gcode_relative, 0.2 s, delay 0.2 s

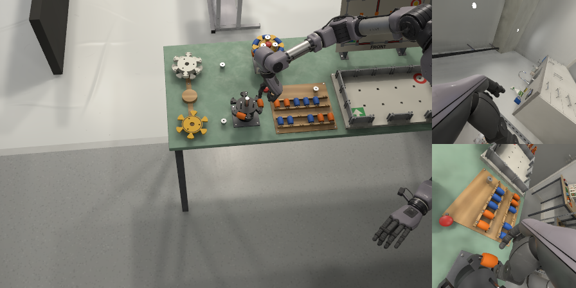R 363 -544 930, 42 -9 -90, -62 70 -36, 19, tips 14 23 124, 23 70 126, 5 44 73, -11 40 65, -27 38 59. L 484 216 1095, 72 25 -65, -69 13 -71, 96, tips 15 12 123, 26 -105 124, 5 -106 125, -16 -106 122, -40 -102 103. Base. Camera 1246 307 2556, -30 -41 -86, -82 57 1

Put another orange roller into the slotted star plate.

T1 G91 G1 X-15.3 Y14.4 Z-4.1 A0.9 B1.6 C-13.5 S19.4
